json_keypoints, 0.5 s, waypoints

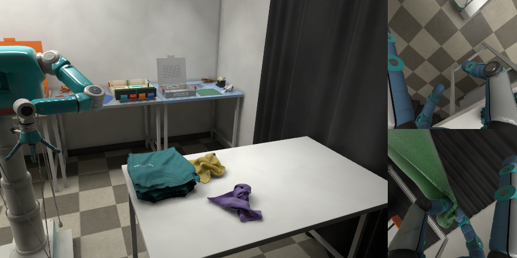R 516 -145 1470, 91 3 -42, 42 2 91, 2, tips 0 -9 120, 85 0 117, 0 6 119, -75 0 122. L 395 167 1027, 0 -1 -100, -100 -3 0, 40, tips 0 27 123, 95 0 110, 0 -26 123, -94 0 111. Base. Camera 1620 343 1615, -84 38 -39, 40 92 3
{"right": {"points": [407.4, -148.7, 1520.3, 511.7, -145.5, 1459.9, 520.8, -145.1, 1479.6], "thumb": [0.0, -8.8, 120.5], "index": [85.1, 0.0, 117.4], "middle": [0.0, 6.4, 119.2], "ring": [-75.5, 0.0, 121.8]}, "left": {"points": [395.7, 168.3, 1147.3, 365.7, 166.4, 1027.4, 425.3, 168.1, 1027.2], "thumb": [0.0, 26.5, 123.1], "index": [94.8, 0.0, 109.9], "middle": [0.0, -26.4, 123.1], "ring": [-93.7, 0.0, 110.8]}, "base": [0.0, 0.0, 0.000]}

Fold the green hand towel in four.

{"right": {"points": [406.3, -152.7, 1519.8, 510.9, -149.5, 1460.3, 519.4, -149.2, 1478.5], "thumb": [0.0, 8.7, 108.2], "index": [85.3, 0.0, 117.7], "middle": [0.0, -17.7, 99.6], "ring": [-75.1, 0.0, 121.9]}, "left": {"points": [396.3, 165.5, 1147.9, 366.4, 163.7, 1027.9, 426.0, 165.4, 1027.9], "thumb": [0.0, 26.8, 123.0], "index": [96.6, 0.0, 108.1], "middle": [0.0, -26.3, 123.1], "ring": [-97.3, 0.0, 107.3]}, "base": [-29.7, 11.2, -0.179]}
